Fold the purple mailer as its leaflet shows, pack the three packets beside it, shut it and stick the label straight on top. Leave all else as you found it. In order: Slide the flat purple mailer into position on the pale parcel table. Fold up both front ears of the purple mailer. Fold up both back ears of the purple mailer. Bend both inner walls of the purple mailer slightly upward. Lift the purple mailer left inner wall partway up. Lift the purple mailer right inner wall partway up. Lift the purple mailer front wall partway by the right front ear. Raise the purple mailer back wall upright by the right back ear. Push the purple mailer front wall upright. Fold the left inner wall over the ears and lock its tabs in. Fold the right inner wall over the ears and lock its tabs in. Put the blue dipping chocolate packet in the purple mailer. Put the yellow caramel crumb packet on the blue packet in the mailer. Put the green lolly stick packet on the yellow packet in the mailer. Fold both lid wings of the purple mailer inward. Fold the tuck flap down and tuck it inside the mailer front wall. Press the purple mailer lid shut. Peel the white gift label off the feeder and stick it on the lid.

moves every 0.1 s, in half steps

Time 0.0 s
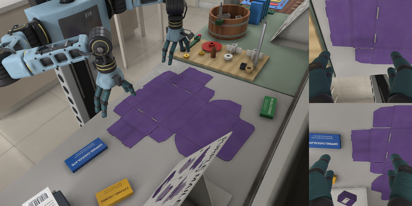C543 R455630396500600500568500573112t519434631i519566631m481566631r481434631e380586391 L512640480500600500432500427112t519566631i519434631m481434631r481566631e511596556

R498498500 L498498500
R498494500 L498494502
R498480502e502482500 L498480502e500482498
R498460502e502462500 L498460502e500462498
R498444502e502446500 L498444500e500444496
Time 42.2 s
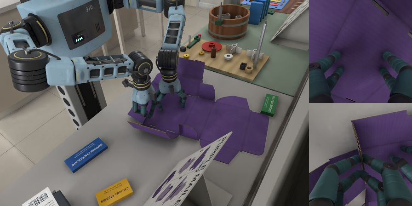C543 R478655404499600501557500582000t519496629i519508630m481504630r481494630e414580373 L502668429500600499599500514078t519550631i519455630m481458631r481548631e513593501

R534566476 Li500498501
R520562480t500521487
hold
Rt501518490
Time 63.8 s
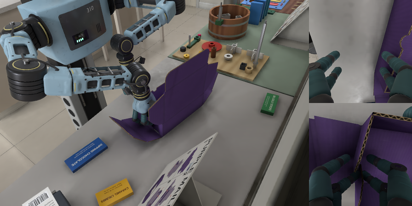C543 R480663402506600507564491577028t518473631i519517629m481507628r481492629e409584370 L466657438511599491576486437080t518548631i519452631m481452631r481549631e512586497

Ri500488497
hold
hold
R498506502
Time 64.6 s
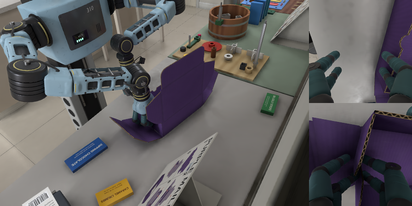C543 R480664402506600507563491577018t518473631i519507627m481507628r481492628e410585370 L466657438511599491576486437080t518548631i519452631m481452631r481548631e512586497

R500510502
hold
Lr500503500
hold
hold
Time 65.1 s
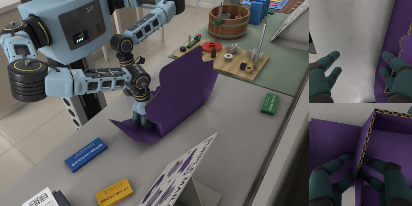C543 R480664402506600506563491577018t518473631i519507627m481507628r481493628e410585371 L466657438511599491576486437080t518548631i519452631m481452631r481548631e512586497

Rt500516500i500491497
Rt500515501
hold
Ri500495499
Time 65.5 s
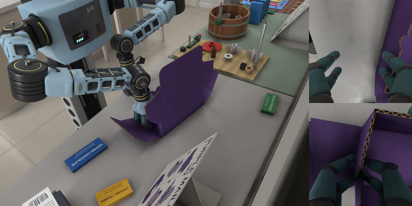C543 R480664402506600506563491577001t518485633i519502626m481507628r481493628e410585371 L466657438511599491576486437080t518548631i519452631m481452631r481548631e512586497

Ri500492497 Lr500503500
Ri500489495
Ri500488494 Lr500503500
hold
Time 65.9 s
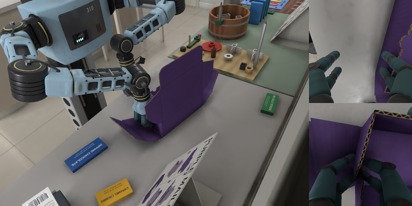C543 R480664402506600506563491577000t519484633i519499626m481507628r481493628e410585371 L466657438511599491576486437080t518548631i519452631m481452631r481549631e512586497

hold
R498504502498498498500 L496484512t500497500i500503500m500503500r500499500
R498504502494498494500 L498464522t500496499i500505498m500504499r500491491
R498504502490500490500 L512432536t500496498i500505497m500504498e514460540
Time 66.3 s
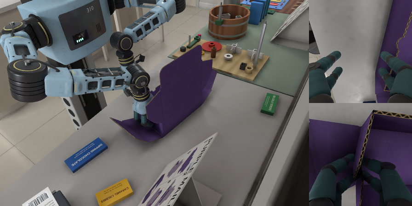C543 R480664402508600505563492577000t519483633i519499626m481507628r481493628e410585370 L466654440511599491576486437073t518545631i519456630m481455631r481544628e512585498

R498504504488500490500i500499498 L532410546502496502500t500495494i500506493m500505495e523450568
R498504504488500488500i500499497 L556410552504480512500t500495495i500504497m500505496r500498501e523458590
R498504504490500490500i500499497 L574420553508462524500t500491499i500512499m500514499r500489500
R498504502492500492500i500497496 L594434551512448532500t500499497i500501496m500502494r500499498
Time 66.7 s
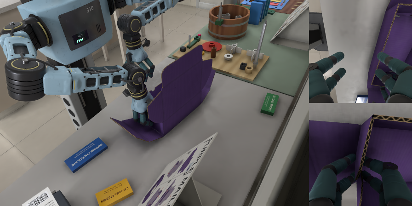C543 R480664403514599498563493577000t519485633i519502625m481507628r481493628e409584370 L475641448505600494584493446057t518537627i519464627m481464627r481536625e516578511

Rt500502500i500493495 L610442549514440536500t500495499i500508499m500508499r500491498
Ri500490494 L624450547514436538500t500488497i500518495m500518496r500482495
L632458545514436540500t500500499i500500499m500500499r500500499
L636468541512436540500t500497499i500505498m500505498r500495498
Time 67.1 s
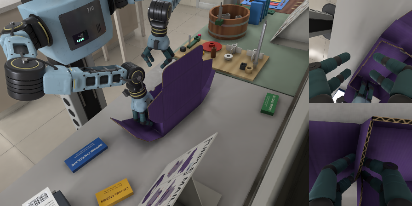C543 R480664403515599497563493578000t519484633i519500624m481507628r481492628e409583370 L494633455485599499596515477044t518532624i519472623m481472624r481528622e517579529

L638478539512436538500t500507500i500490500m500490500r500509500
L636492535506436536500t500506498i500490498m500490498r500511500
L634506533500436534500
L636522529494434532500i500494499
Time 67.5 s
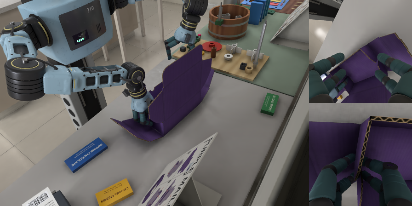C543 R480664403515599497563493578000t519484633i519500624m481507628r481492628e409583370 L512632460467594495594533507058t518538622i519464622m481463623r481536622e516582538

L638536527490434530500
L638548523488434530500
L634556519488434530500
L624554515488434528500
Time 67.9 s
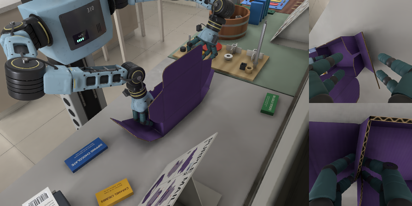C543 R480664403515599497563493578000t519484633i519500624m481507628r481492628e409583370 L536639463455585474576552539061t518539622i519461622m481461622r481539622e516587540

L608550513488436526500
L574534509492452518500
hold
L514508502
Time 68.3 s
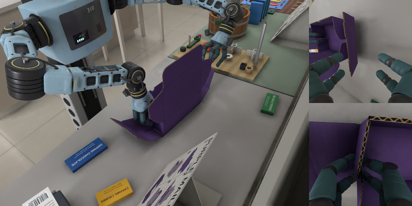C543 R480664403515599496563493578000t519484633i519500624m481507628r481492628e409583370 L548644465454579459558562553061t518539622i519461622m481461622r481539622e516591538

hold
hold
hold
L492532528492494508500
L486566552484488514500
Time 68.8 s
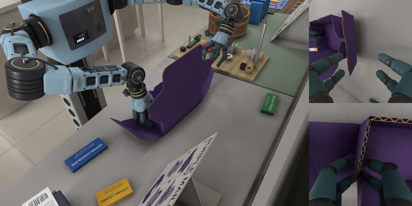C543 R480664403515599497563493578000t519484633i519500624m481507628r481492628e409583370 L548645465454578458557562554061t518539622i519461622m481461622r481539622e516591538

L484598552484486514500
L482604528488490510500e492538512
L470574488488496512500
L454536456486498514500
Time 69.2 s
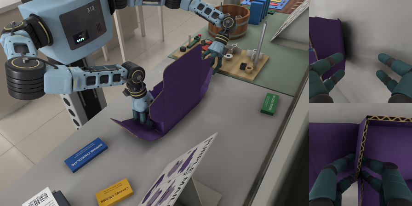C543 R480664403515599496563493578000t519484634i519500624m481507628r481492628e409583370 L546658471452572450550570552061t518539622i519461622m481461622r481539622e514598543

L437502436484500516500
L429486429486500514500
L427482427490500510500
L427480429
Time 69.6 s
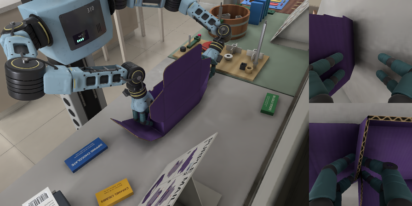C543 R480664403515599496563493578000t519484634i519500624m481507628r481492628e409583370 L536659460446563444543578546061t518539622i519461622m481461622r481539622e514600542

L431478433
L435476437
L442474440
L446474444498500500500m500499500
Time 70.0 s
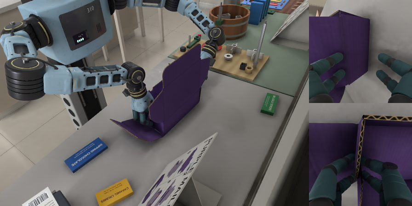C543 R480664403515599496563493578000t519484634i519500624m481507628r481492628e409583370 L526656450446562443542579545061t518539622i519461622m481462622r481539622e514599541

L450478450
L454486454m500498500
L462498462514500486500
L468512470532500470500m500496501
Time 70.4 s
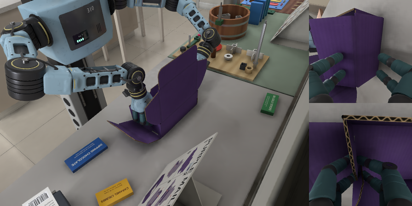C543 R480664403515599496563493577000t519484634i519499624m481507628r481492629e409583370 L519654443446561443542579545061t518539622i519461622m481463621r481539622e515598539

L478528478542500462500
L484538484540500462500
L490534490528500472500
hold
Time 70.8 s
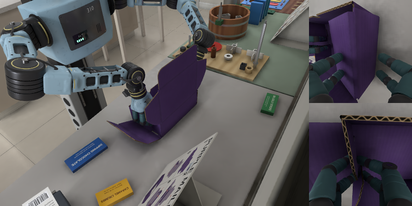C543 R480664403515599496563493577000t519484634i519499624m481507628r481492629e409583370 L516659440460581458556558559061t518539622i519462621m481460622r481539622e516594534

hold
Lm500501500
L500504502i500499501
hold
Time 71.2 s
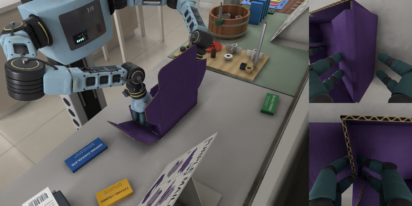C543 R480664403515599496563493577000t519484634i519499624m481507628r481492629e409583370 L516660439462584460558555560061t518539622i519461621m481460622r481539622e517593532

Lt500499498m500504497r500497497
L498508502508498494500t500493494i500501500m500508494r500493494
L494514504516498486500t500493494i500501500m500501500r500493494
L490520504524496480500t500493494r500493494
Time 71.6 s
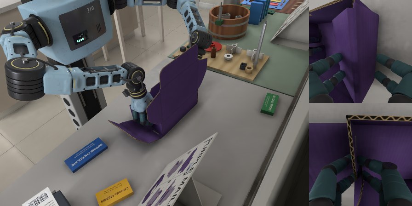C543 R480664403515599496563493577000t519484634i519499624m481507628r481492629e409583370 L516660440464586462559552562055t518533617i519461621m481464619r481533617e517593532

L488524504526496476500t500495495r500494495
L488524504528496474500t500496496m500499501r500495496e504474462
L492522502526496474500t500497497r500497497e504472456
L496518502524498478500t500497497r500497497e502476456
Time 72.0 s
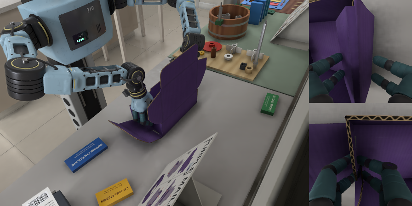C543 R480664403515599496563493578000t519484634i519499624m481507628r481492629e409583370 L515664440477594475563535570050t519527612i519461621m481461621r481527612e517589527

L500516504522498480500t500497498e500486462
L502514506520500482500t500497498r500497498e500488462
L504514508520500482500t500496499r500496499e500488466
L504512508518500484500t500495499r500496499e500492468
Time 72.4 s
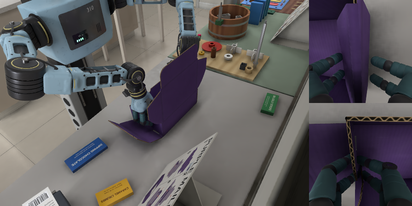C543 R480664403515599496563493578000t519484634i519499624m481507628r481492629e409583370 L515667441487598485565520573046t519523609i519461621m481461621r481524609e517586521

L506510506514500486500t500495500r500495500
L506510506512500488500t500495500r500495500
L506510508510500490500t500495500r500495500
L504510508510500492500t500495500r500495500
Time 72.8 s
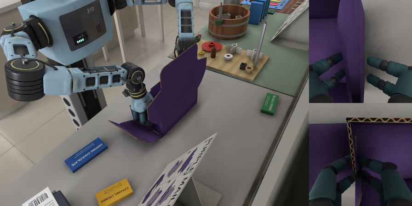C543 R480664403515599496563493578000t519484634i519499624m481507628r481492629e408584370 L516668443493599493566510574039t519517609i519461621m481461621r481518609e517585518

L504510508510500492500t500495500r500495500
L504510506508500492500t500495500r500495500
L502508506508500492500t500495500r500495500
L502508504506500494500t500495500r500495500
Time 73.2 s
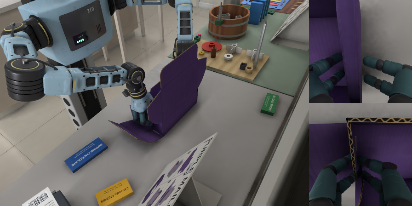C543 R480664403515599496563493578000t519484634i519499624m481507628r481492629e408584370 L517670444497600497566504575033t519511609i519461621m481461621r481513609e517585516

L502508504506500494500t500495500r500495500
L502506504t500495500r500495500
Lr500495500
Lt500500499i500504499m500504499r500499498
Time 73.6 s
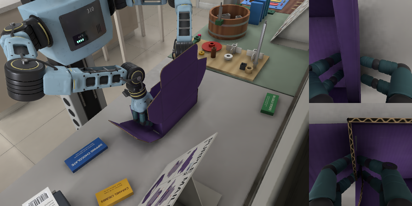C543 R480664403515599496563493578000t519483634i519499624m481507628r481492629e408584370 L518670444499600499567501575029t519505609i519460621m481461621r481507609e517585515

Lt500495495i500520495m500519495r500492493
Lt500491491i500533488m500532488r500486486
Lt500489489i500534485m500533485r500483483
Lt500491492i500524490m500522490r500486487
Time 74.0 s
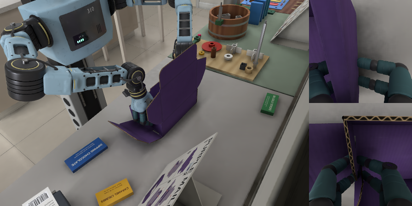C543 R480664403515599496563493578000t519484634i519499624m481507628r481492629e408584370 L518671444499600499566501575003t519500603i519480615m481481615r481501604e517585515

Lt500489495i500517483m500516483r500484490
Lt500489496
hold
L496498500i500519483r500487490
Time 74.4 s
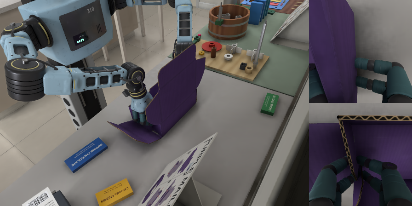C543 R480664403515599496563493577000t519483634i519499624m481507628r481492629e408584370 L518671444499600499566501575003t519496604i519477614m481478614r481497604e517585515

hold
hold
hold
L488500494i500519486m500518486r500489491
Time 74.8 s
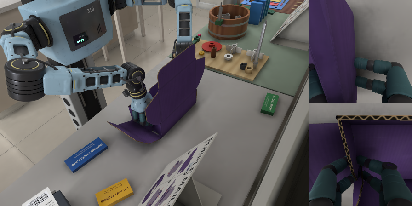C543 R480664403515599496563493577000t519483634i519499624m481507628r481492629e408584370 L518671445500600500566500575003t519496604i519477614m481478614r481497604e517585515

L480504490500498500500t500496498i500513491m500512491r500493495
L478506488t500497499i500509493m500508493r500495497
L482510490502498498500t500498500i500507495m500505495r500497499
L488512492t500499500i500505496m500504496r500498499
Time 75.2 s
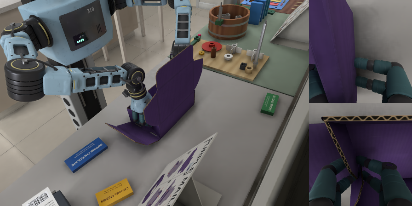C543 R479665402515599496563494577000t519482634i519498623m481506628r481491629e408584370 L516672443500600500565500576004t519496604i519476614m481477613r481497604e516586514

L490518494i500504497m500503497r500498500
L492524496502500496500i500503497m500502498r500499500
L494530496504500496500t500500501i500502498m500501499r500499501
L494534496t500501504i500503498m500503498r500500503
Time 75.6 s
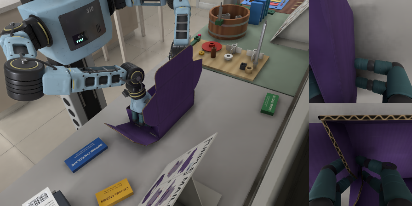C543 R479665402515599496563494577000t519482634i519498623m481506628r481490629e408584370 L515673443501600500565499576005t518496602i519476611m481476611r481497602e516586512

L494538496m500502499r500501504
L496538498t500501505i500502500
L496536500506500498500m500501500
hold
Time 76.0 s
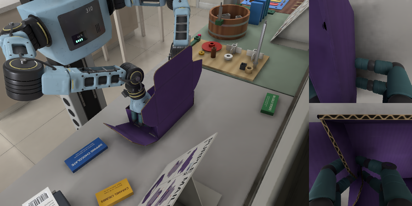C543 R479665402515599496563494577000t519481634i519498623m481505628r481490629e408584370 L515673442501600500565500576004t519497603i519476609m481477609r481498602e516587512

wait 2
L496530502506500496500t500499503i500505500m500505500r500498503
L496526502t500496500i500511496m500511496r500494499
L496522500t500495499i500514494m500514494r500492497
L496518500
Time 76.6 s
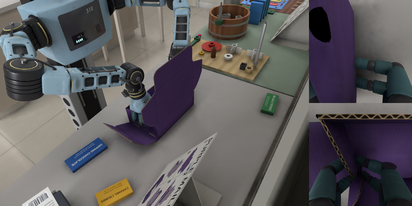C543 R479665402515599496563494577000t519481634i519498623m481505628r481490629e408584370 L515673442501600500565499576003t519497603i519477609m481477609r481497602e516587511

L496518500506500496500
hold
hold
L496520500t500496500i500512496m500511496r500494499
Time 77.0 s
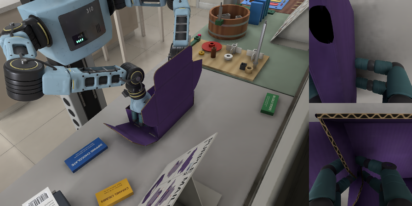C543 R479665402515599496563494577000t519481634i519497623m481505628r481490629e408584370 L515673442502600501565498576003t519497603i519477609m481478609r481497602e516587511

L496524500t500497501i500509498m500508498r500496501
L496528500t500498502i500506499m500506499r500497502
L494532500t500499503i500505500m500504500r500498503
L494536500t500500503i500503500m500503500r500499503
L494538500i500502501m500502501
Lm500501501r500500504
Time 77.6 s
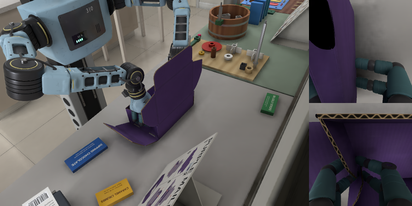C543 R479665402515599496563494577000t519481634i519497623m481505628r481490629e408584370 L515673442502600501565499576004t519497603i519477608m481478609r481498602e516587511

Li500501502
L496536500t500500504i500500502m500500502
hold
Lr500501505
Li500500503
R506502504 L496534500t500499503i500504501m500504501r500498503
L496528500t500496500i500510497m500510497r500494499
L496524500t500495499i500513495m500513495r500492497
L496518500
L496516500r500492497
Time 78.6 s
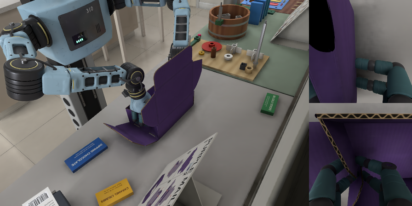C543 R479665402515599496563494577000t519481634i519497623m481505628r481490629e408584370 L515673442501600501565499576003t519497603i519478608m481478609r481498602e516587511

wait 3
L496522500t500496501i500510497m500509497r500494499
L496524500t500497501i500507498m500507498r500496500
L494528500t500498502i500505499m500505499r500497501
L494532500t500499502i500504500m500503500r500498502
L494536500t500500503i500502501m500502501r500499503
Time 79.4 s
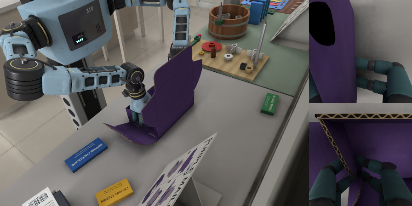C543 R479665402515599496563494577000t519481634i519497623m481505628r481490629e408584370 L515673442502600501565498576003t518497604i519477609m481478609r481498602e516587511

L494538498m500501501
Li500501501r500500503
Li500500502m500500502r500500504
Lt500500504
L496536500m500499502
hold
Li500499503
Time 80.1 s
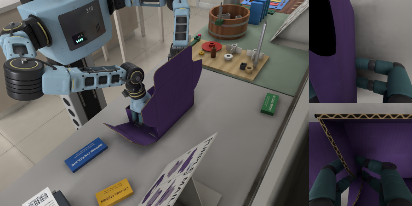C543 R479665402515599496563494577000t519481634i519497623m481505628r481490629e409584370 L515674442501600501565499576004t518497603i519478608m481478608r481498602e516587511

L496534500t500498503i500504501m500504501r500497502
L496528500t500496500i500510497m500510497r500493498
L496524500t500494499i500513496m500513495r500492497
L496518500
L496516500
Li500513495
